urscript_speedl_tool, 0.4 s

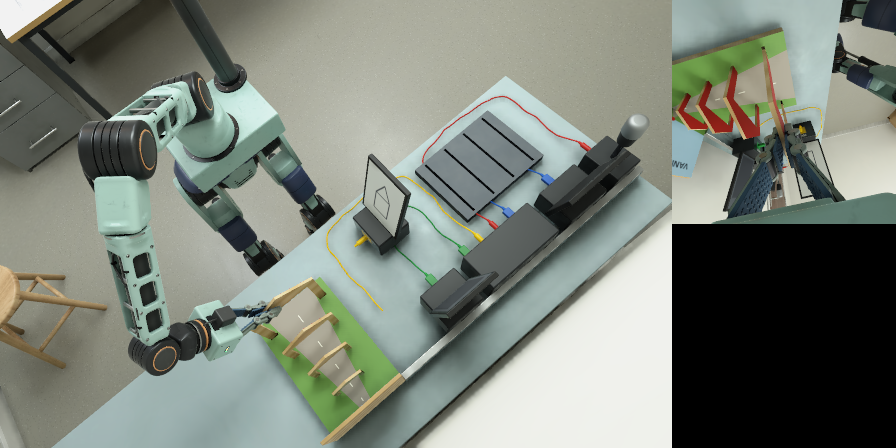R -326 994 204, 49 78 39, -62 0 78, 5. Base. Camera 1185, -16 92 37, 98 18 0

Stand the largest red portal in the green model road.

speedl(in_tool([0.008, 0.000, 0.009, 0.00, 0.00, 0.00]), a=5)
rq_move(255)
set_base([0.000, 0.000, 0.000])
